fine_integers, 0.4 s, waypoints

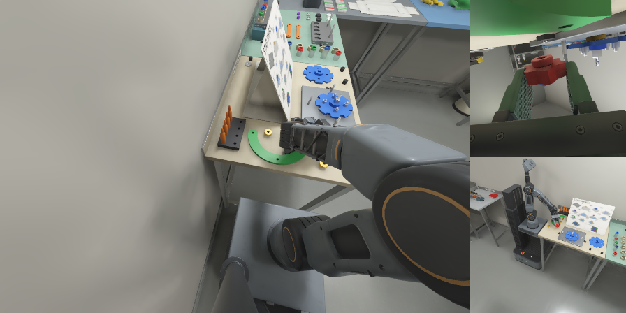R 410 -50 59, 57 -69 -45, 77 63 0, 41. Base. Head 12 60. Camera 5 180 497, 49 10 -87, 21 -98 0
41016,-5022,5921,8900,18811,-5492,4088,0,0,0,2100,10487

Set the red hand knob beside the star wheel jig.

40590,-13333,4641,11531,16368,-7670,3092,7,1,-2,2094,10484
